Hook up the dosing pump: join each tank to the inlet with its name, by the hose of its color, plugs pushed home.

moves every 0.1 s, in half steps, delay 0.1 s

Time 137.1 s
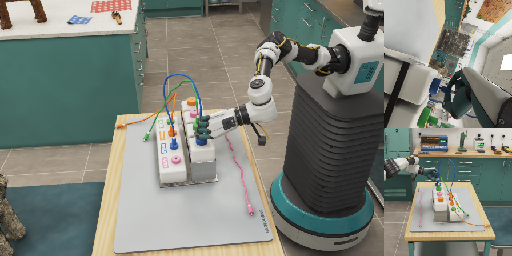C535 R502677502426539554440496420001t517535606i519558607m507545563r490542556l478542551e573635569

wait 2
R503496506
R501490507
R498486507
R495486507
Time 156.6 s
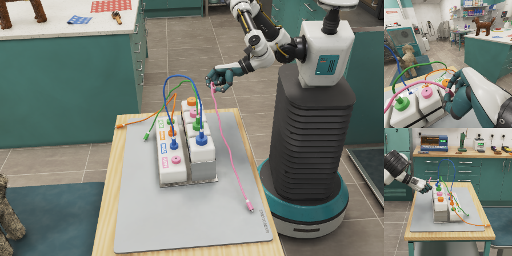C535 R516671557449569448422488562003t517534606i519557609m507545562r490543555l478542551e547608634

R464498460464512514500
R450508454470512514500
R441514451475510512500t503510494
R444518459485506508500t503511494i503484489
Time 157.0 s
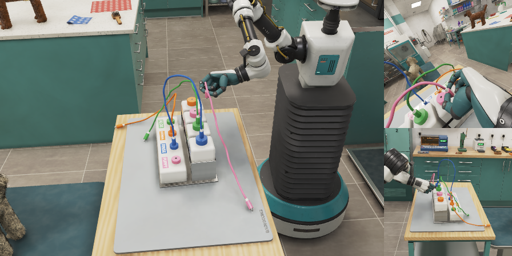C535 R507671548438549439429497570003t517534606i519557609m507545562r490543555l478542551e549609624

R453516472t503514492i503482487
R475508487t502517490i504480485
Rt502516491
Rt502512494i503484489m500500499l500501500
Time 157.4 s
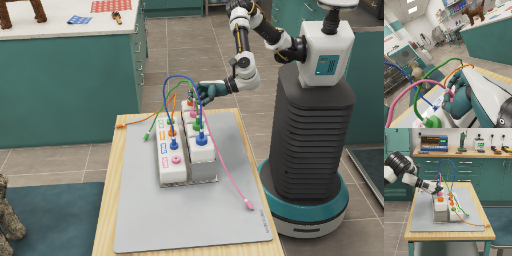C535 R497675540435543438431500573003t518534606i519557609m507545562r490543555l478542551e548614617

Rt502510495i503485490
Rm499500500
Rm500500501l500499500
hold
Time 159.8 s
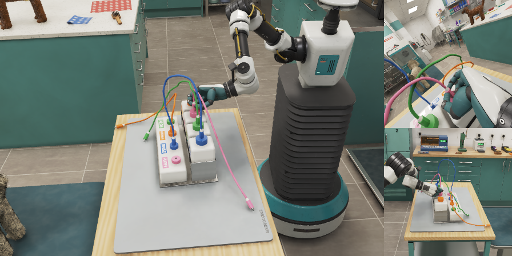C535 R497679540435543438431500572002t518534606i519557608m507545562r490544556l477542550e547615615

R507508502
R507510502500500500500
R506512500
R506512500
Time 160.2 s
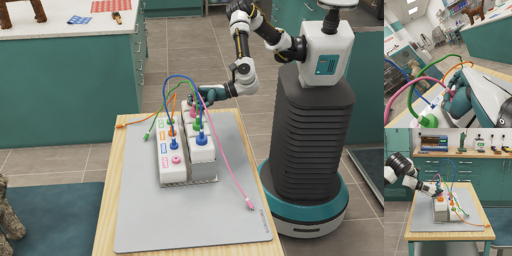C535 R497679541434542438431499572002t519534606i519557608m507545562r490544556l477542550e547616614

R506514500
hold
Rt502524484i506475480
hold
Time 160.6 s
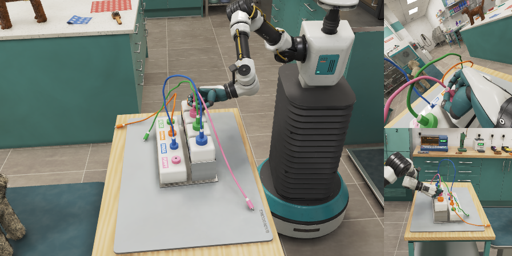C535 R497680540434542438431499572002t519534606i519557608m507545562r490544556l477542550e548616614

hold
hold
hold
R507504502
R507502502t501518489i504479486
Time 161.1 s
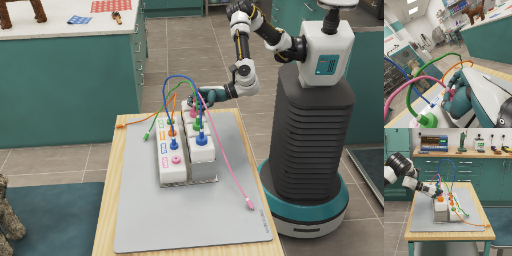C535 R497680540434542438431499572002t519535606i519557608m507545562r490544556l477542550e548616613

R506500500t500507497i501492496
R506498500t500499500i500501500
Rt501496501i500503500
Rt501494501i500504500
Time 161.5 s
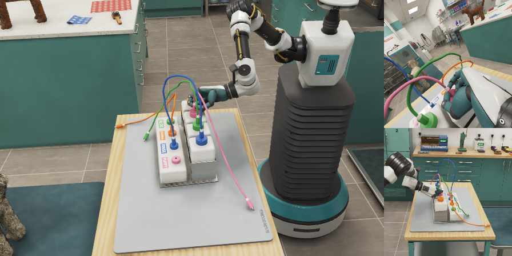C535 R498680540434543438431499572003t519534606i518559609m507545562r490544556l477542550e548616614

R504496504t499493500i499507499m500499505r500498503l501499503
R507492507i498508498m500498507r500499503
R516484518t498499500i499504499m500498507r500498506l501498506
R527478527m500500506r500500504l500499503
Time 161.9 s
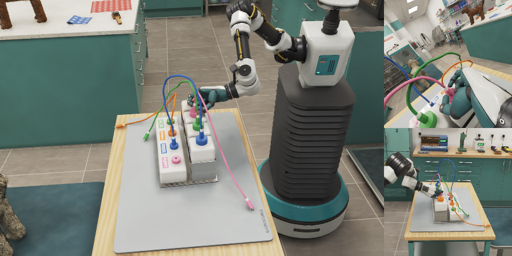C535 R498680540435543438431499572014t518526606i517566608m507544567r490542558l478541553e548615614

R539472537i500499500m500500505r500501503l500500502
R545470540r500500502l501500502
R539472534l501500502
R529478525
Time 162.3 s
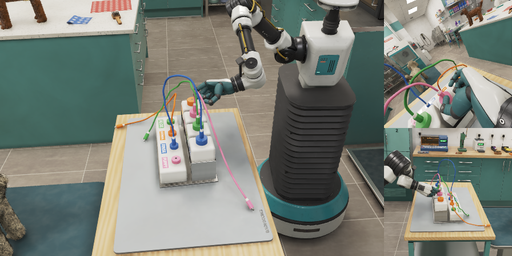C535 R505676547435543438431500572013t517527607i517567608m507543574r490542563l478540557e548612621

R516488515r500499501l500500502
hold
Rr500499501
Rr500499501
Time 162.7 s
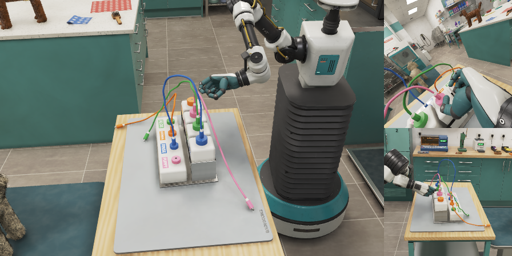C535 R508673551435543438431499572013t517527607i517567608m507543574r490541565l478539559e548610624

hold
R500480506501502499500t500502499i500498499
R498456513506506495500t500507497i501493497m500500498r500500499l501500498
R493428520512510489500t500503499i500497499m499500500r500501500l501500500
R492408524515512487500t501508498i501493498m500500498r500501498l500500498
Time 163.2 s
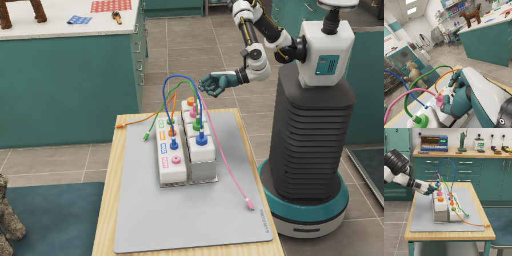C535 R508670552434545440432499574009t517530606i518564606m507543574r490540565l479539559e548609626

R492408524513512488500t500497502i499503502m500500501r500500501l500500501
R496426520510510491500
R499452511509508495500i499504502
R501476504
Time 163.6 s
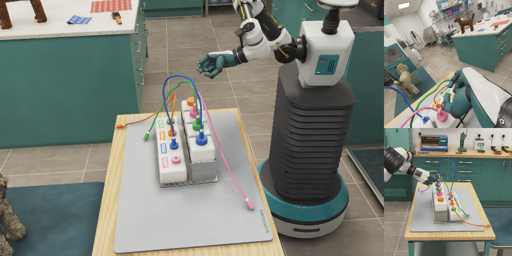C535 R506653556434556450438498579007t517531606i518564607m507543573r490540565l479539559e551605634

R501492501t500499500
hold
hold
hold
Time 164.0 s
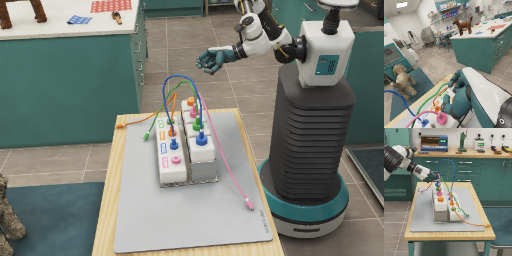C535 R506651557434558453440496580010t517529607i517565608m506543574r490540566l479539559e552604634

hold
B499499501
B496496503
B491491506
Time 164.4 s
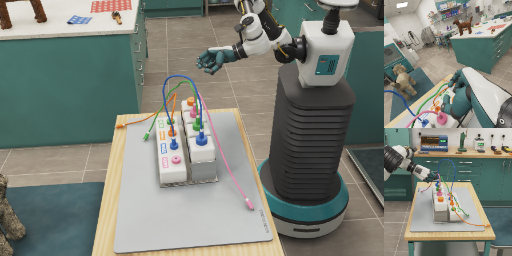C535 R506651557434558452440496580010t517529606i517565608m506543574r490540566l479539559e552604634

B486485509
R498496507499500499500 B482480512
B479476514
B476473517
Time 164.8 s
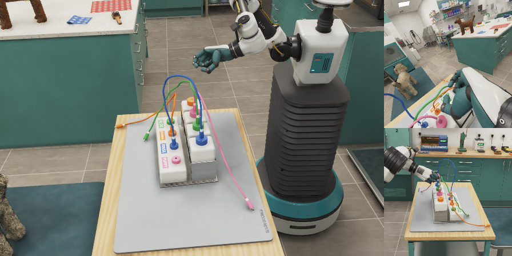C535 R502651559435558450437497578010t517529606i517565608m506543574r490540566l479539559e546605637

B473470519
B470467521
B468465522
B467464523
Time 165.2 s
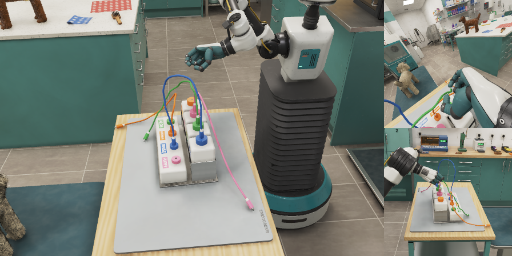C535 R495651563438558447433497574010t517529606i517565608m506543574r490540566l479539559e536604643

B467463523
B468464522
B468465522
B470467521
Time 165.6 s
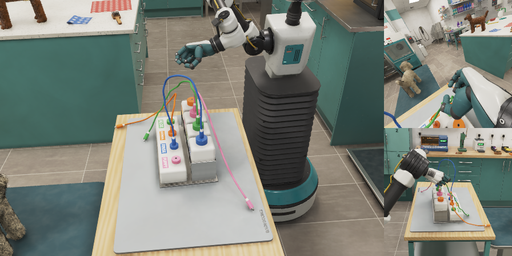C535 R487651568442558442428497569010t517529606i517565608m506543574r490540566l479539559e522604650

B472468520
B474471518
B478476515
B481479513
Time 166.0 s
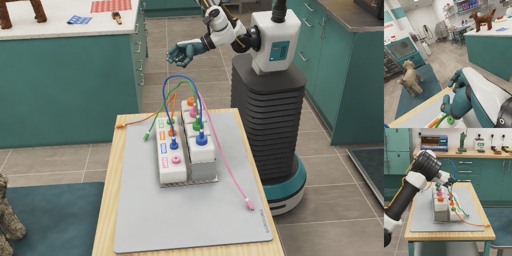C535 R479651571446558439424497565010t517529606i517565608m506543574r490540566l479539559e510604655

B485483511
B489488508
B494494504
B498497502
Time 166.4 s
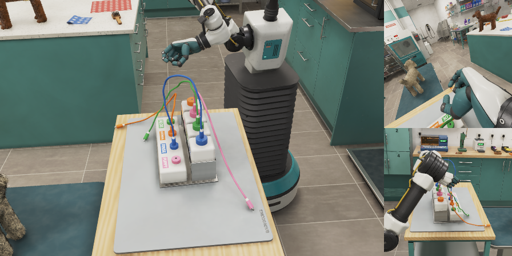C535 R476651572448558438422497563010t517529606i517565608m506543574r490540566l479539559e503604658

B498496502
B495491505
B492485508
R493498507 B489478511
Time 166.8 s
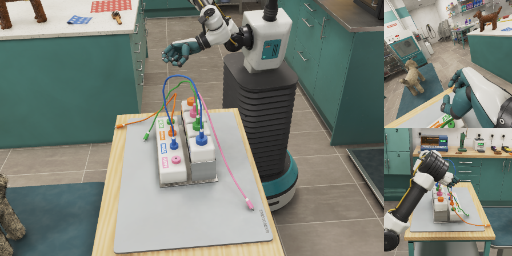C535 R476651571448558437422496562010t517529606i517565608m506543574r490540566l479539559e501604658

B486473513
B484469516
B483466518
B481463519
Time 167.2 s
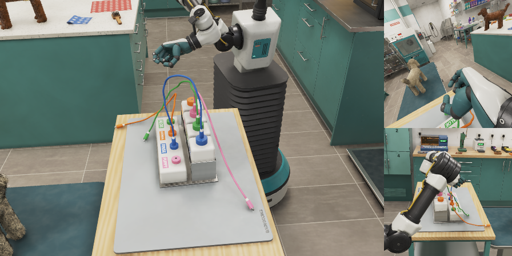C535 R467651570451558435419497558010t517529606i517565608m506543574r490540566l479539559e490605658

B480461520
B479459521
B479457522
B478457523
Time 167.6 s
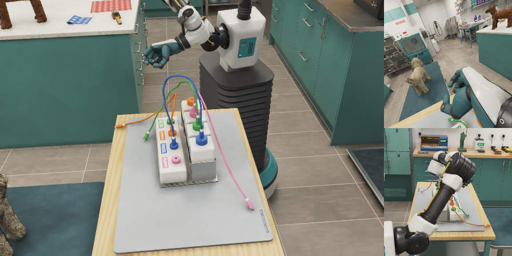C535 R457651568455558432416497553010t517529606i517565608m506543574r490540566l479539559e475604656

B479458522
B479459521
B481462520
B482465518
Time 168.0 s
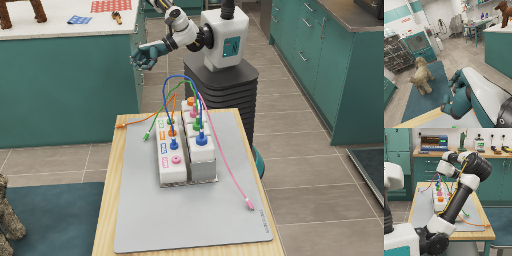C535 R447651564460558429412497548010t517529606i517565608m506543574r490540566l479539559e459604654

B484469516
B486473514
B489478512
B492483509
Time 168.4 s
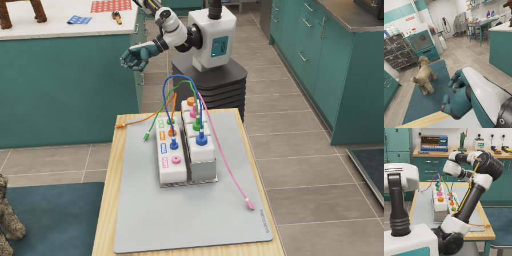C535 R440651561463558427410497543010t517529606i517565608m506543574r490540566l479539559e447604651

B494489505
B497495502
hold
hold
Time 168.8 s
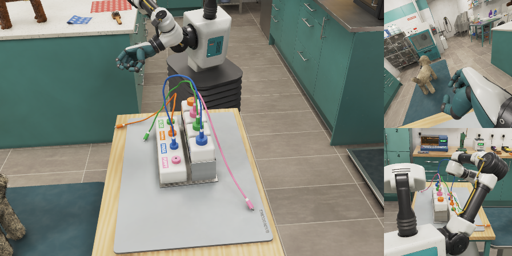C535 R437651561464558427409497542010t517529607i517565608m506543574r490540566l479539559e443604650

hold
hold
hold
hold
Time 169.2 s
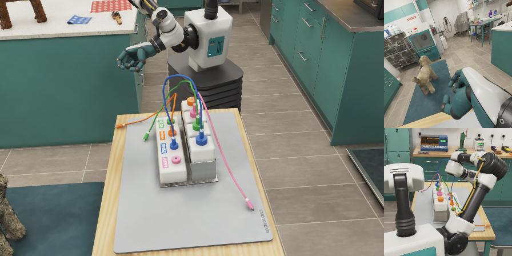C535 R438651560464558427409497542010t517529606i517565608m506543574r490540566l479539559e442604650

hold
R501506501507502493500
R501520499513504485500
R502532496520504477500
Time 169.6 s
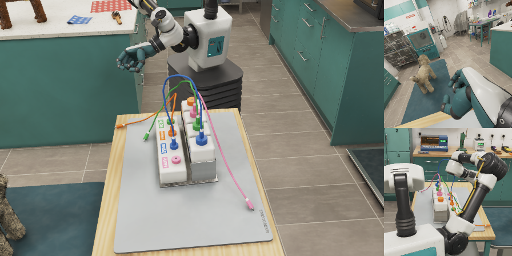C535 R438652561465562429410498543010t517529606i517565608m506543574r490540566l479539559e442605650

R503538494524504473500
R502540496527506473500
R503542494528506472500
R503542494528506472500
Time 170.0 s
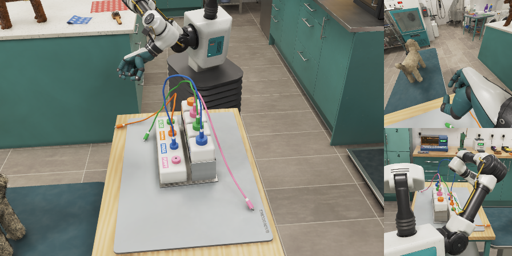C535 R438662559475578443412507547010t517529606i517565608m506543574r490540566l479539559e441608645

R503544494528504472500
R503544494527504473500
R505546493527506473500
R506548495527506473500
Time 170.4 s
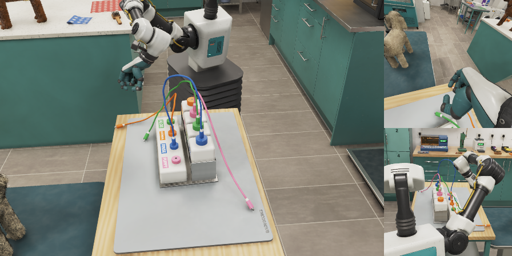C535 R439672558491592461416514553010t517529606i517565608m506543574r490540566l479539559e441613638

R506552495528506472500
R506556495528504472500
R509560495527504473500
R512568495527504473500
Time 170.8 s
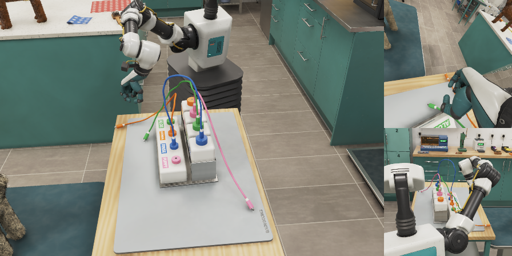C535 R441684557509598481422518559010t517529607i517565608m506543574r490540566l479539559e442621630

R514578495527504473500
R519588497522504477500
R523592498518504484500
R523578501509502492500
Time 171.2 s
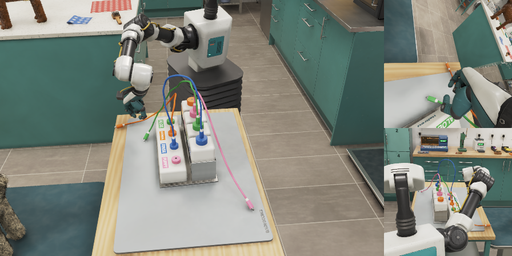C535 R445702556525597498427520565010t517529607i517565608m506543574r490540566l479539559e445632620

R517554504
R510526505
R504506504
hold
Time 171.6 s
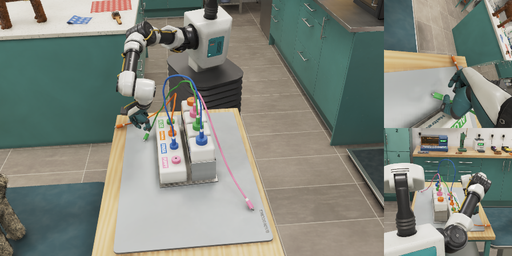C535 R448713556527596501428520566010t517529607i517565608m506543574r490540566l479539559e447637616

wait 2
R504502502
R508508500500498500500
R514514498501496501500
R519516494
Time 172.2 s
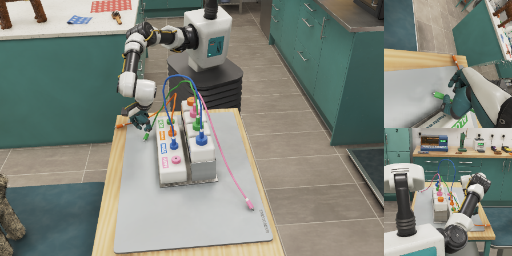C535 R449714556527596501427520566010t517529607i517565608m506543574r490540566l479539559e448638615

R514518495500498503500
R510520499
R507516505
R504510504
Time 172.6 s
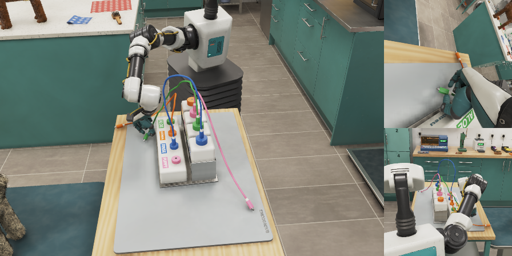C535 R452718555526597502426518565010t517529607i517565608m506543574r490540566l479539559e451640613

R503504503
hold
hold
Rt500505500i500495500
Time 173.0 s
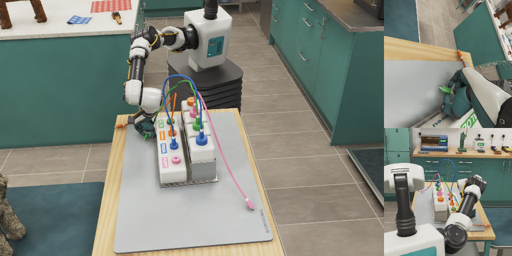C535 R452720555526597502426519565010t517529607i517565608m506543574r490540566l479539559e452641612

hold
Ri501495500
Rt500497500i500495500
Rt500497500i500499500
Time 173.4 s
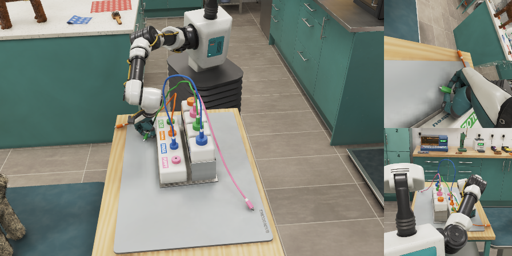C535 R452720555526597502426519565004t517533607i518561608m506543574r490540566l479539559e452641612

Rt501508496i502491495m500500499r500500499l500500499
Rt503521489i504482488m500500497r500500497l500500497
Rt504527484i506477483m500500497l501500497
Rt503525484m500500497r500500497
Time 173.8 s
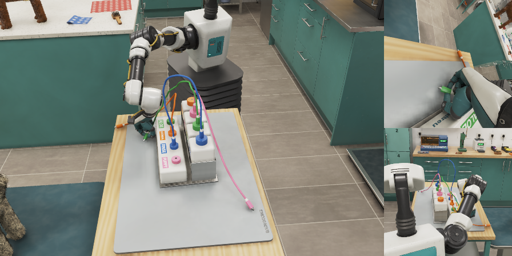C535 R452720555526597502426519565002t518533606i519557607m507543572r490540565l478539558e452641612

Ri505478484m500500497r500500497l501501498
Rt503525484m500500497l500500498
Rm500500497r500500497l500500498
Rt504524484i505476483m500500497l500500498
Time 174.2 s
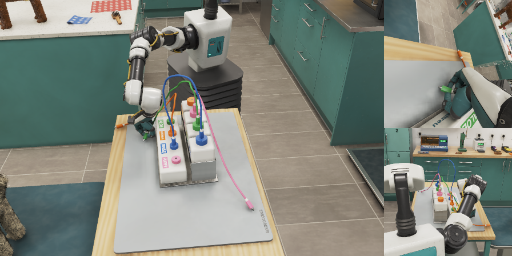C535 R452720555526597502426519565000t517535605i519557607m507543568r490540561l479540555e452641612

Rm500500497r500501497l500501498
hold
Rm500501498l500501498
Rr500501499
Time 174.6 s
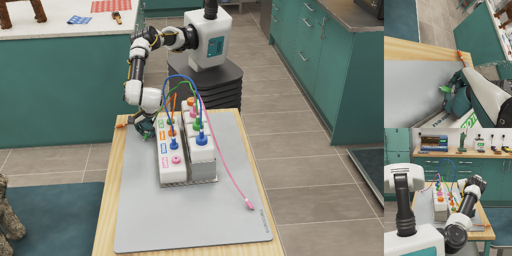C535 R452720555526597502426519565000t517536606i519558607m507544564r490541558l478541552e452641612

hold
hold
R493478507m500501499r499501499l500501499
R487456509
R482434513500506497500
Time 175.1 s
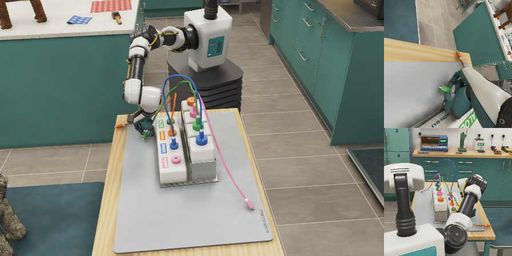C535 R451718555526597502426519565001t517536606i519558607m507545563r490542556l478542551e451640613

R482422516499512493500
R489424518498522486500
R499434517499528482500
R506448516501530480500
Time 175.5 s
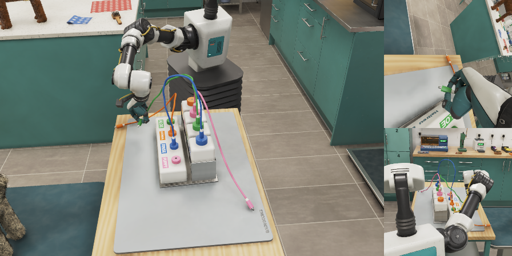C535 R448704557533594498435524572001t517536606i519558608m507545563r490542556l478542551e445635618

R511456512501530477500
R514462512503530476500
R516466512503530476500
R518468511504528475500
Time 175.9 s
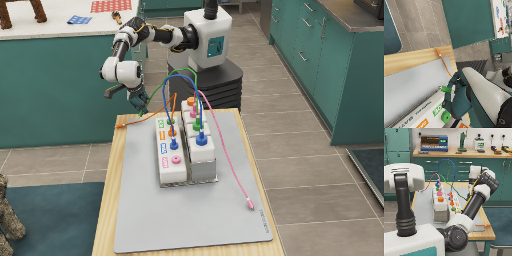C535 R451695559546588491457532585001t517536606i519558608m507545563r490542556l478542551e440635621

R519472509506526473500
R519474509506526473500
R522478510507526472500
R522480510508524471500
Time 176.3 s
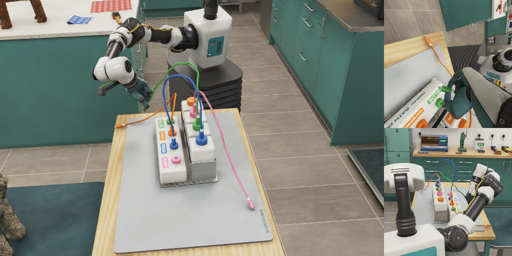C535 R455690560559579483481534592001t517536606i519558608m507545563r490542556l478542551e435636623

R522482507508522471500
R521484505508520471500
R524486505510520469500
R524488505511518468500
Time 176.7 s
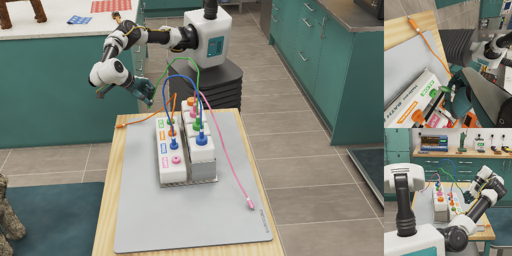C535 R460686560572566478502529596001t517536606i519558608m507545563r490542556l478542551e431640625

R524490505511518468500
R524494503511516468500
R525496501510516466500
R528502501513516467500
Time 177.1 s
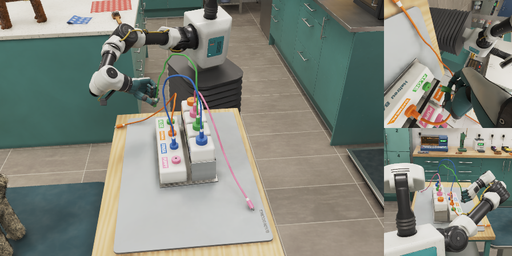C535 R465685560582551474520518596001t517536606i519558608m507545563r490542556l478542551e427644626

R533508500513516467500
R538518498511512471500
R543528494511512474500
R539536492506508483500
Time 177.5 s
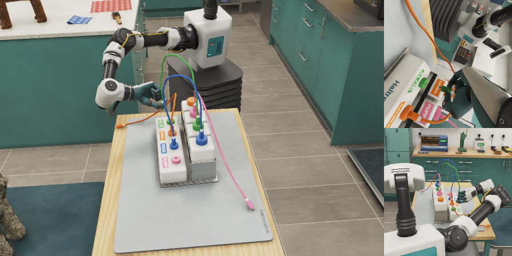C535 R473687559589535469532503595001t517536606i519558607m507545563r490542556l478542551e425648627

R530536494
R517522498
hold
R501496504499500501500
